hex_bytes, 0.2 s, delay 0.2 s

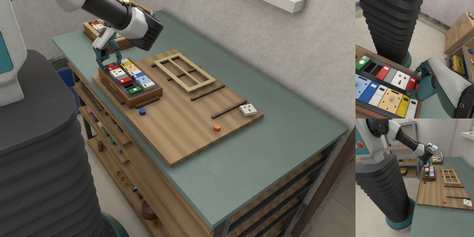R -234 645 1014, 25 96 -15, -81 12 -57, 31, tips 15 14 124, 15 78 125, 7 43 71, -10 41 61, -22 40 55. Base. Camera 743, 3 67 74, 100 -4 0

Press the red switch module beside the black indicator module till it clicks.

80389180074677B7EEAB7800800800800800800800800800801801810800800800800800800
